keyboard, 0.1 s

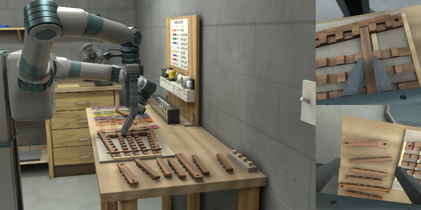R -102 286 1414, 0 100 0, -21 0 98, 128. L -181 509 1908, -49 86 -11, -21 1 98, 21. Base. Camera 550, 0 19 98, 100 1 0

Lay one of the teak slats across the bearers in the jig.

L> r1 z10
